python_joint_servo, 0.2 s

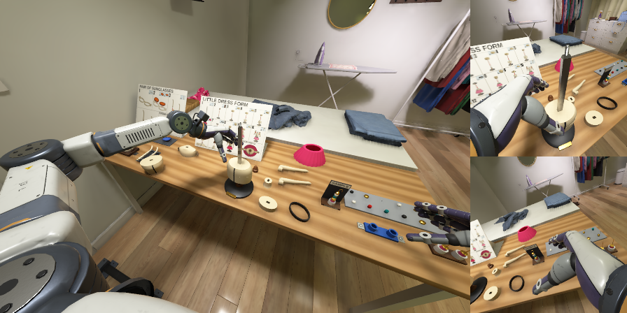R joints -1 40 25 133 -118 72 -117, 479 -292 215, 35 74 -57, 91 -43 0, 96, tips 15 -12 123, 21 106 124, 4 106 125, -13 107 122, -28 104 102. L joints 78 70 -77 104 102 -40 26, 574 237 201, -2 -59 -81, -98 18 -10, 96, tips 15 9 124, 21 -102 125, 4 -102 126, -13 -103 122, -27 -98 105. Torso joints 591. Base. Head 23 39. Camera 128 34 573, 71 31 -63, 40 -92 0
right.servo_j([-0.021, 0.704, 0.434, 2.318, -2.058, 1.258, -2.042])
right.gripper.move(0.096)
right.move_thumb(0.015, -0.012, 0.123)
right.move_index(0.021, 0.106, 0.124)
right.move_middle(0.004, 0.106, 0.125)
right.move_ring(-0.013, 0.107, 0.122)
right.move_little(-0.028, 0.104, 0.102)
left.servo_j([1.362, 1.230, -1.350, 1.813, 1.785, -0.695, 0.450])
left.gripper.move(0.096)
left.move_thumb(0.015, 0.009, 0.124)
left.move_index(0.021, -0.102, 0.125)
left.move_middle(0.004, -0.102, 0.126)
left.move_ring(-0.013, -0.103, 0.122)
left.move_little(-0.027, -0.098, 0.105)
torso.move(0.591)
base.move(0.000, 0.000, 0.000)
head.move(0.409, 0.688)

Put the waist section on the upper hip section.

left.servo_j([1.362, 1.231, -1.347, 1.811, 1.791, -0.700, 0.445])
left.gripper.move(0.095)
left.move_thumb(0.015, 0.008, 0.125)
left.move_index(0.021, -0.102, 0.126)
left.move_middle(0.004, -0.103, 0.126)
left.move_ring(-0.013, -0.103, 0.121)
left.move_little(-0.028, -0.102, 0.104)
